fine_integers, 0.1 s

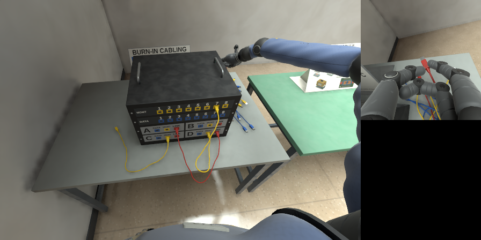R 1121 -447 973, 73 21 -64, -1 -95 -32, 0, tips 0 -1 169, 15 25 178, -15 -24 119. Base. Head -7 49. Camera 135 -18 1563, 64 -8 -76, -13 -99 0
112128,-44684,97342,-25986,1983,-11347,0,0,-66,16920,1517,2511,17848,-1517,-2422,11945,0,0,0,-1261,8620

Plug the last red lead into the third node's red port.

111010,-44980,100743,-26044,2452,-11450,0,0,1702,15695,1517,217,17062,-1517,-2521,11875,-5,-2,0,-1261,8620
